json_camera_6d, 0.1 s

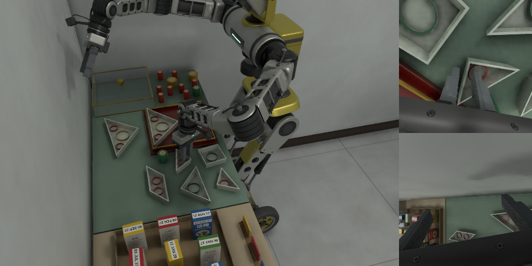R -369 -199 1087, -34 93 13, -39 -27 88, 110. L -52 84 1276, -8 79 60, -66 41 -63, 20. Base. Camera 1720, 0 -73 -68
{"right": {"position": [-0.369, -0.199, 1.087], "rotation": [-0.856, -0.249, -0.454, -0.390, -0.267, 0.881], "gripper": 0.110}, "left": {"position": [-0.052, 0.084, 1.276], "rotation": [0.746, 0.449, -0.492, -0.661, 0.412, -0.627], "gripper": 0.020}, "base": [0.000, 0.000, 0.000]}

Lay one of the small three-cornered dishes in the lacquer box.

{"right": {"position": [-0.369, -0.199, 1.087], "rotation": [-0.856, -0.249, -0.454, -0.390, -0.266, 0.882], "gripper": 0.110}, "left": {"position": [-0.052, 0.085, 1.278], "rotation": [0.746, 0.450, -0.491, -0.661, 0.411, -0.628], "gripper": 0.020}, "base": [0.000, 0.000, 0.000]}
